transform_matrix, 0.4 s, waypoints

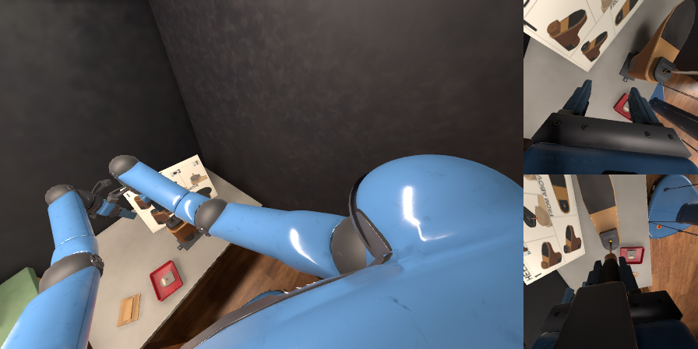R 617 128 376, 0 0 -100, -96 -29 0, 30. L 708 274 301, 6 -34 -94, -79 -59 16, 66. Base. Camera 97 -40 986, 56 -33 -76, -51 -86 0
right matrix: 0.288 -0.958 0.005 0.617 -0.958 -0.288 -0.001 0.128 0.003 -0.004 -1.000 0.376; gripper: 0.030
left matrix: 0.609 -0.791 0.057 0.708 -0.734 -0.590 -0.336 0.274 0.299 0.163 -0.940 0.301; gripper: 0.066
base: 0.000 0.000 0.000

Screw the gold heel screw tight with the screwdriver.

right matrix: 0.944 -0.331 0.001 0.617 -0.331 -0.943 -0.005 0.129 0.003 0.004 -1.000 0.376; gripper: 0.000
